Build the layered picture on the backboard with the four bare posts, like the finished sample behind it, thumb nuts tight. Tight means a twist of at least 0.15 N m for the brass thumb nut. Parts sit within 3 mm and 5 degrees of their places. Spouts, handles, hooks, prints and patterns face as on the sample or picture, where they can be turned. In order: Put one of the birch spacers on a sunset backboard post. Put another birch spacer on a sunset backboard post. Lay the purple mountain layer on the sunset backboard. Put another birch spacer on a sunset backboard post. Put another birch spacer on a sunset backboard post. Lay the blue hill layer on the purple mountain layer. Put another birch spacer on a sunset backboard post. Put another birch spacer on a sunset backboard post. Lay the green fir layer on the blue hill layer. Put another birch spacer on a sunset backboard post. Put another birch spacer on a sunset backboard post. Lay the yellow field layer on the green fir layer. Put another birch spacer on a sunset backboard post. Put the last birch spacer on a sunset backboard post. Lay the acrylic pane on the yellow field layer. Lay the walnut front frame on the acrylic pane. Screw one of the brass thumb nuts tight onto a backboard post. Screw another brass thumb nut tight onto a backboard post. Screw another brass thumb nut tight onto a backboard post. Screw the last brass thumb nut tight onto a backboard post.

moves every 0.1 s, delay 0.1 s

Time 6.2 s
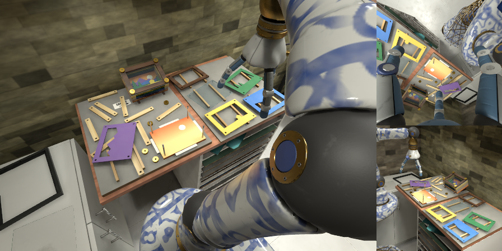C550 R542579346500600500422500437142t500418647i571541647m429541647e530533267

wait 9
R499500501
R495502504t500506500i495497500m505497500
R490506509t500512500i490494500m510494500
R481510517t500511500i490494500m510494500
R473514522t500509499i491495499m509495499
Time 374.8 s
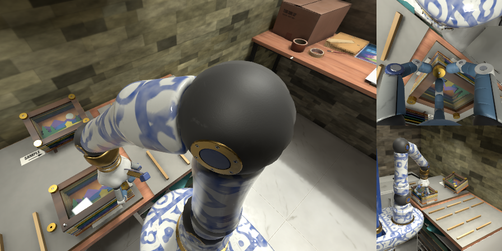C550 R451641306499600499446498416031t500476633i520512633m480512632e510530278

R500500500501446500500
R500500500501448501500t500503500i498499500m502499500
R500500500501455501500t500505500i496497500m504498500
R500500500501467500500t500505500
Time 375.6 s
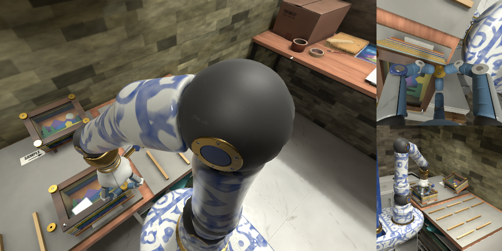C550 R451642306500600500543500410021t500481633i516509633m484509633e510530278

R500500500499538500500t500507496i490494493m509494493
R500501501499549500500t500512493i484491488m514491488
R500500501499553499500t500511493i484492488m514490488
R500500500499553499500m514490489
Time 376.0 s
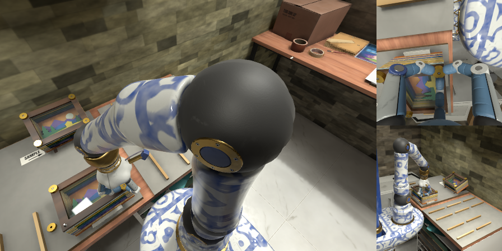C550 R451642306499600499483499401019t500482631i516507632m486510631e510530278

R500500500499553500500i484493489
R500500500499553500500t500509495i485494490m512491491
R500500500499554500500t500507496i488496493m509492493
R500500500499553499500
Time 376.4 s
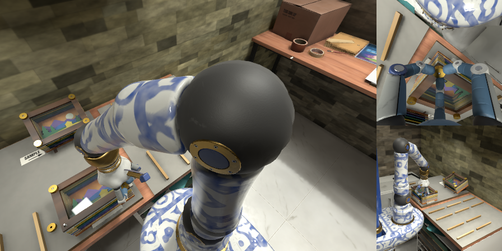C550 R451642306499600499417499444019t500482631i516507632m486510631e510530277

R500500500499554499500i487496492
R500500500500554500500t500508495i486495491m510491492
R500500500500554500500t500509494i484495489m511489491
R500500500499554500500t500511493i482495488m512488489
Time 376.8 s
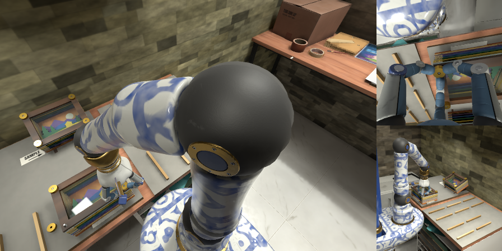C550 R451642306499600500403499523019t500482631i517506632m487511631e510530277

R500500500499554500500
R500500500499554500500
R500500500499554500500i481496488
R500500500500552500500
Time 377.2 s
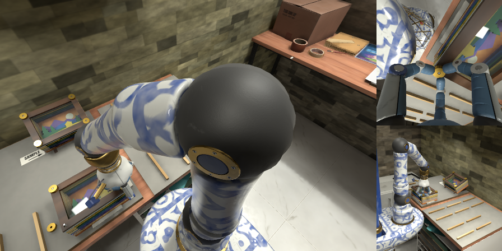C550 R451642306499600499450500587019t500482632i517506632m487511631e510530276

R499500500500543500500m511486490
R499500500500531500500i479498487
R500500500500516500500i480500487m509482489
R500500500500506500500
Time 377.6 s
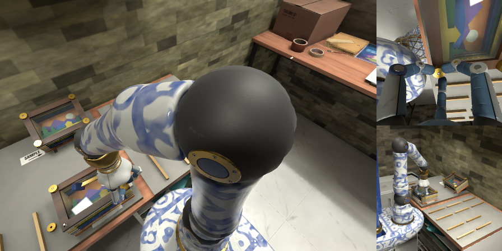C550 R451642306499600500503500600019t500482631i517504632m489515632e510530276

Ri480501488m508480489
hold
Rt500508495i485498491m508485491
Rt500503499i495500498m503495498
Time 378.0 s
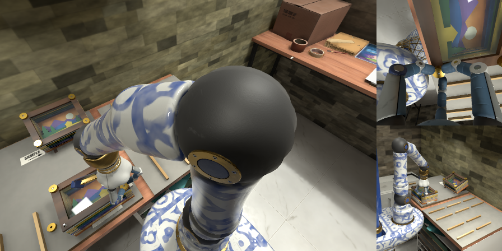C550 R451642306499600500505500600019t500482632i516504631m489515632e510530276

Rt500499500i501500500m500501500
R500499500m499501500
R500498500t500498500i502501500m498501500
R500497501t500497500i502502500m497501500
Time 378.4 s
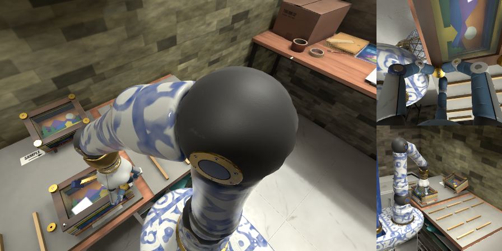C550 R451641306499600500506500600022t500480632i518504632m488516632e510530275

R500495501t500494500i505505500m493502500
R500491500i505506500m492500500
R500487500i503506501m493498501
R500487500t500499501i501504501m495497501
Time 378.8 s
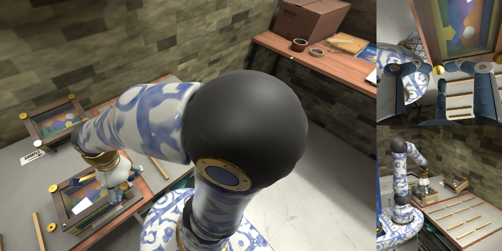C550 R451637306499600501506500600033t500475632i522510632m481516632e512530274

R500490500i500503501
R500495500
hold
hold
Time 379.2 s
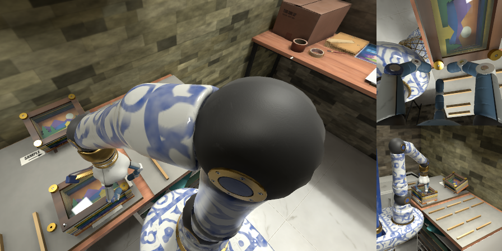C550 R451635306499600500506500600035t500475633i522512633m478513633e513530273

Rt500499500m499500500
Rt500493506i506504506m493503506
Rt500478513i521512514m479511514
Rt500459515i533519515m467519515
Rt500457509i538522509m462522509
Rt500465501i527516502
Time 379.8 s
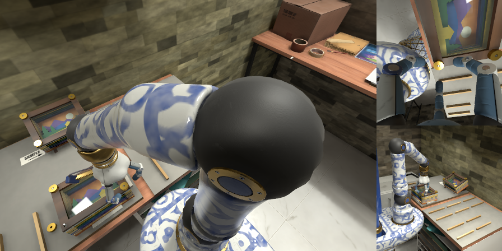C550 R451635306499600500506500600092t500445648i546527648m454527648e513530273

Ri518511498m482510498
hold
hold
R495497495500501500500i502501499m498501499
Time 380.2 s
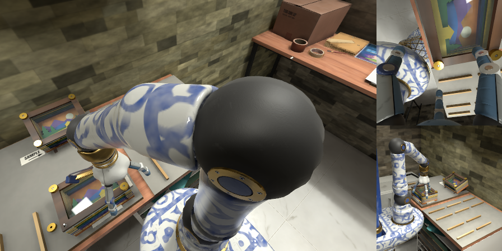C550 R451635306499600500506500600142t500419647i570541647m430540647e513530273

R488495490499502500500
R478494482499503500500
R469493475500504500500
R464494470500505500500
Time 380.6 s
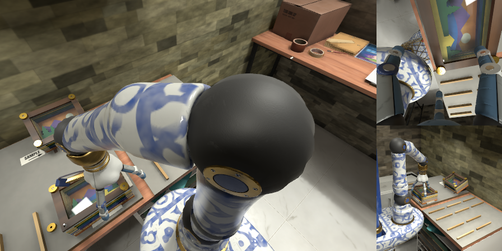C550 R444633300499600500510500600142t500418647i571541647m429541647e510530275

R461497468499506500500
R460501468499506500500
R460504467500505500500
R461507467500505500500
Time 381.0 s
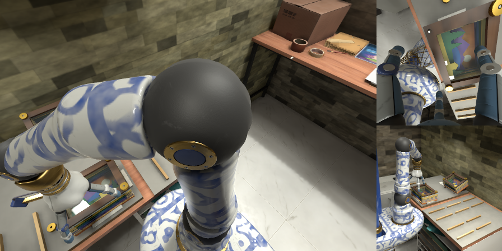C550 R426632286500600500518500598142t500418647i571541647m429541647e496532282

R462510468499506501500
R464517470499505501500
R468524474499504501500
R475531480499504501500
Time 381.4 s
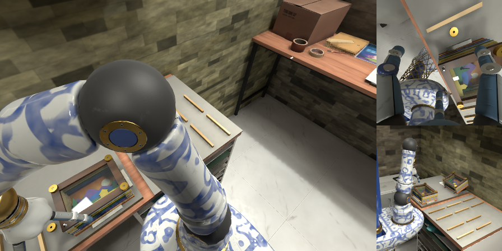C550 R410638272501600500526500597142t500418647i571541647m429541647e478537287

R483535486
R490530492500501501500
R495520496
R498509499
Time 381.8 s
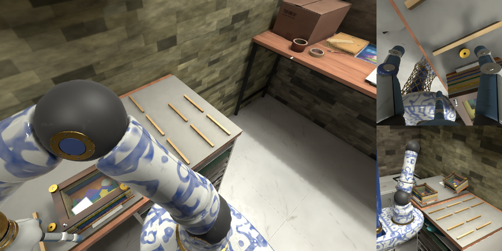C550 R404651267501600500529500596142t500418647i571541647m429541647e467543287

R500503500
hold
hold
R500503501
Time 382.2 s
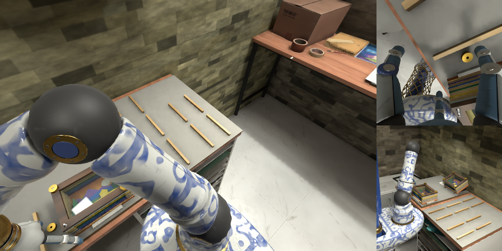C550 R403653266500600500529500596142t500418647i571541647m429541647e467543287

R501507501500501500500
R501510500
R500510500501500500500
R500509500
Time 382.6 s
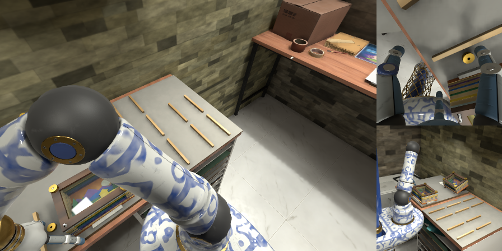C550 R403656267500600500530500595142t500418647i571541647m429541647e465544287

R501506500
R502502500
R504500500
R507500500
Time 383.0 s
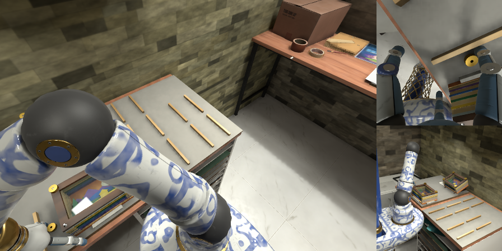C550 R404658267500600501530499595142t500418647i571541647m429541647e465544286

R509500499
R508500499
R505499499
R502497500
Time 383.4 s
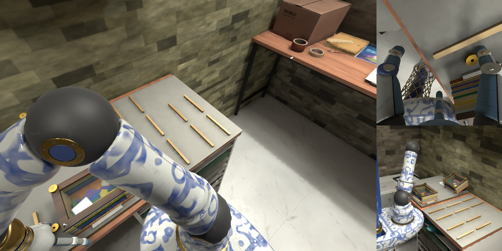C550 R407658266500600501530499595142t500418647i571541647m429541647e467543286

R500495500
R499491500
R498487500
R499488500
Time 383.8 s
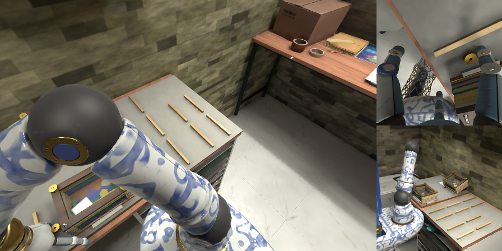C550 R407655266500600501530499595142t500418647i571541647m429541647e469542286

R500491500
R500495501
hold
R500500500
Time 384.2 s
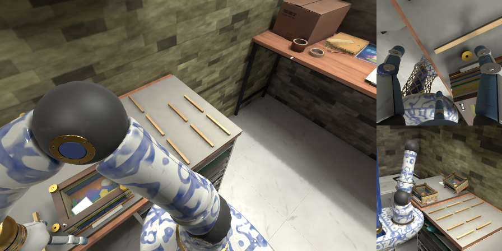C550 R407652266500600500530500595142t500418647i571541647m429541647e470541286

hold
Rt500503500i497498500m502499500
R500497501500501500500t500508500i492496500m507496500
R499494501500502500500t500511500i490494500m510494500
R499489502500502500500t500510500i490494500m510494500
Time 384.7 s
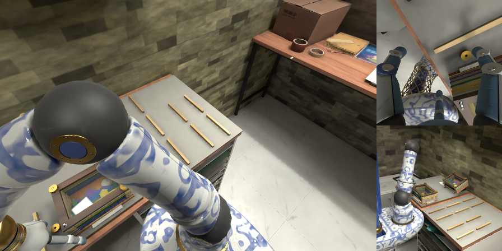C550 R407651267500600501531499595132t500426647i564537647m436537647e470541286

R498484503500503500500t500508500i490494500m509495500
R498482503500504500500t500506500i490494500m510495500
R498483503500504500500t500505500i490494500m510494500
R498482504500504500500t500506500i490494500m510494500
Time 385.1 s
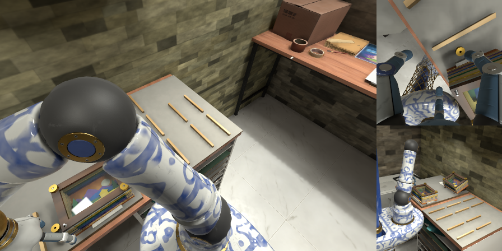C550 R406644268500600500536500593108t500435647i552530647m448531647e474539285

R498482504500504500500t500507500i490494500m510494500
R498484503500504500500t500508500i490494500m510494500
R498486503500504500500t500508500i490494500m510494500
R498489504500504499500t500508500i490494500m510494500
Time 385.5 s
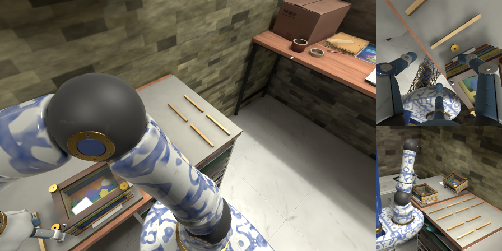C550 R405636269500600500542500591084t500444647i540523647m459524647e477538285

R498491504500504499500t500509500i489494500m510494500
R498494504500504500500t500509500i489494500m511494500
R498495504500504500500t500510500i489494500m511494500
R498495503500504500500t500512500i489494500m511494500
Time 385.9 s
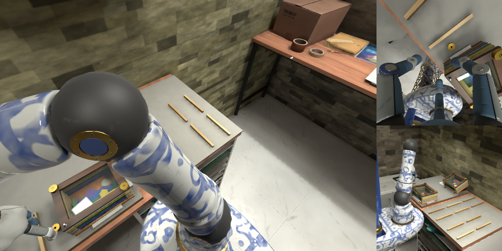C550 R404633271500600500548500588058t500455647i528516647m471517647e477538285

R498496503500504500500t500513500i495497500m505497500
R498496504500504500500t500513499i495497499m505497499
R498496504500504500500t500514499m504498499
R498497503500504500500t500503499i495497499m505497499
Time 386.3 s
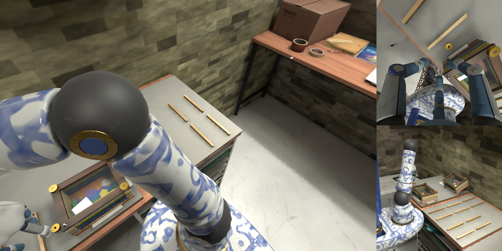C550 R403631273500600500553500585036t500471647i521512646m478513646e477538285

R498497503500504500500t500504498i491495497m510494497
R498498504500504500500t500503500i499500500m501499500
R498499504500504500500t500504500i499499500m501499500e499501504
R498500503500504500500t500499501i504502502m496502502e499501504
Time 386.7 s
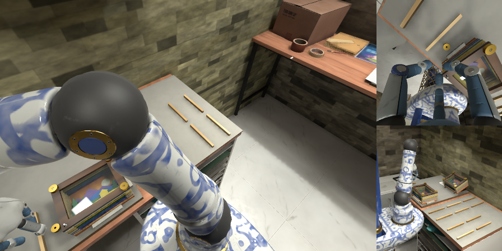C550 R402631274500600500558500581026t500476646i517510646m483510646e477538286

R498500503500504500500t500499501i502501501m498501501e499501502
R498501504500504500500t500501501i502501501m498501501
R498502504500504500500m499501500
R498503503500504500500t500502500
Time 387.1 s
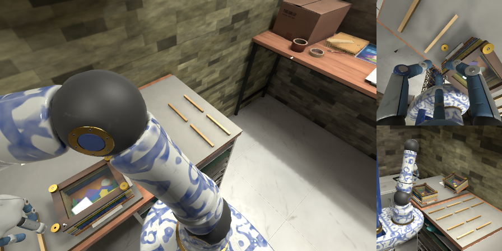C550 R401631276500600500563500577029t500476647i519511647m481511647e476538287

R498504503500504500500
R498506504500504500500
R498508504500504500500
R498510503500503500500
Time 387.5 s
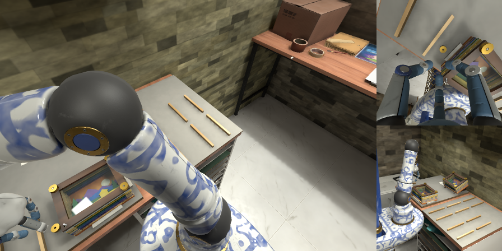C550 R400634277501600500568500573029t500477647i519511647m481511647e474539287

R499511503500504500500
R499513504500504501500
R498515504500504501500
R498516503500504500500
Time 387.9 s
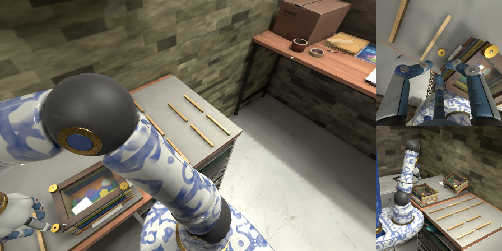C550 R399640279500600500572500569029t500477647i519511647m481511647e472540288

R498518503500504500500
R498520503500504500500
R499520503500503500500
R499516502
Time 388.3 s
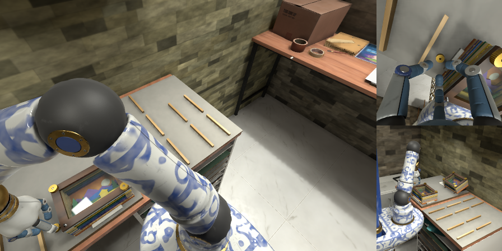C550 R399648280501600500576500565029t500477647i519511647m481511647e467543289

R500512501500501500500
R500506501
hold
R500500500
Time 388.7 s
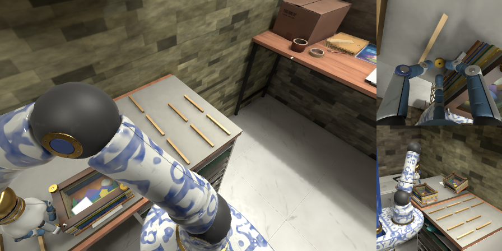C550 R398652280501600500577500564029t500477647i519511647m481511647e466544289

R500500500
hold
R500503501
R500507501501500501500
R500512500
R501514499
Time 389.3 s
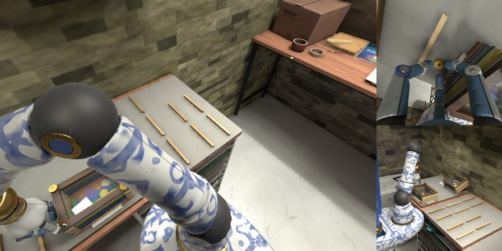C550 R398654281500600501577500564029t500477647i519511647m481511647e464545289

R501511500
R500505501
R500502500
hold
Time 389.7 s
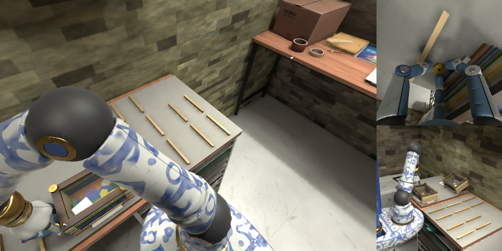C550 R398658281500600501577500564029t500477647i519511647m481511646e463546289

hold
Rt500503500i497498500m502499500
Rt500506500i495497500m504497500
hold
Rt500506500i495497500m504497500
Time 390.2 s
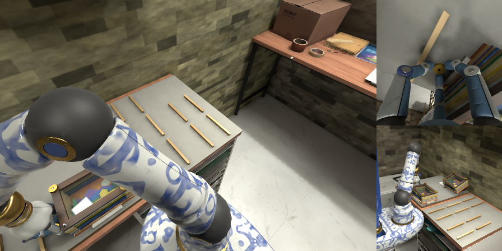C550 R398658281500600501577500564022t500481647i517510647m483510647e463546289

Rt500501500i495497500m500499500
Rt500503498i496497498m503498498
Rt500506497i492495496m508495496
Rt500510495i488493493m512493494
hold
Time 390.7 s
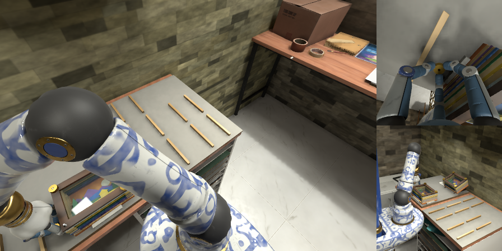C550 R399658281500600501577500564020t500482647i515509647m484509646e463546289

R500498500
R500495500
R500490500
R500486500
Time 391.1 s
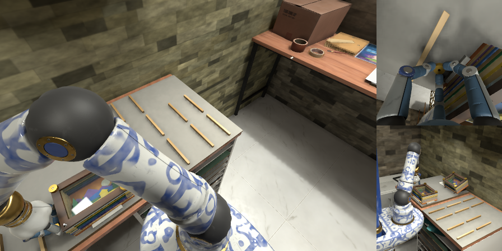C550 R399657281500600501577500564019t500483646i515509647m484509646e464545289

R500487500
R501490500
hold
R500498500
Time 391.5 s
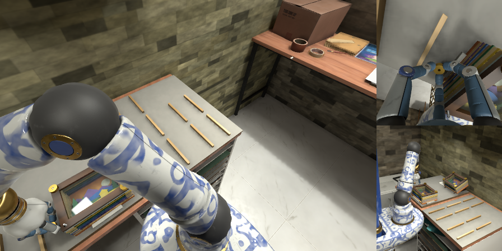C550 R399652281500600501577500564019t500483646i515509647m484509646e466544289

hold
hold
R501493500500497500500
R501484500500492500500
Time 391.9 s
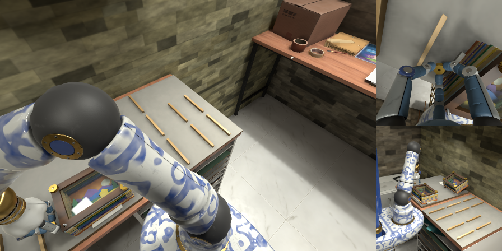C550 R399651281500600501575500566019t500483646i515509647m484509646e467543289

R502475500500483500500
R503469500500474500500
R503470500500468500500e514494506
R503477500500465499500
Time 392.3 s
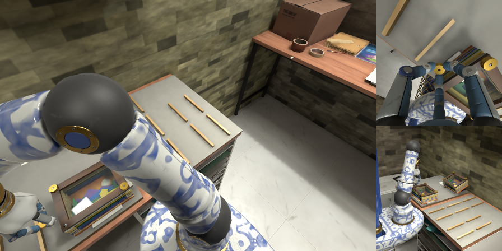C550 R400638280499600501547500588019t500483646i515509647m484509646e473540290

R503485500500464499500
R503491499500464500500
R504495500500464500500
R504498500500464499500
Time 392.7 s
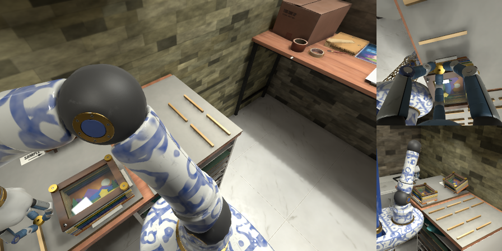C550 R401633280499600500493500600019t500483646i515509647m484509646e476539292

R504499500500464499500
R504499500500464500500
R503498500500464500500
R503498500500464500500
